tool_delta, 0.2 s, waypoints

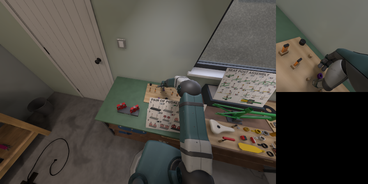R 269 782 658, 0 100 -1, 11 1 99, 34, tips 15 22 124, 23 71 126, 6 71 125. Base. Head 25 52. Camera 858, 0 79 62, 100 0 0

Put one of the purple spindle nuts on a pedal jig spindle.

R468523515497500505499t500500500i500500500m500499500 B500500500
